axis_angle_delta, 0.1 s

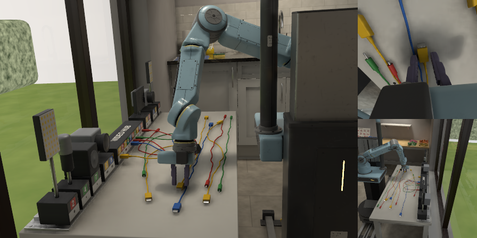R -234 440 20, -21 2 -98, 7 100 1, 25. Base. Camera -1181 291 469, 95 16 -26, 14 -99 -6

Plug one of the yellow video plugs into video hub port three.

position: 0.0 0.0 -0.5; rotation: 0.99 0.17 0.03 0.1
base: 0.0 0.0 0.0
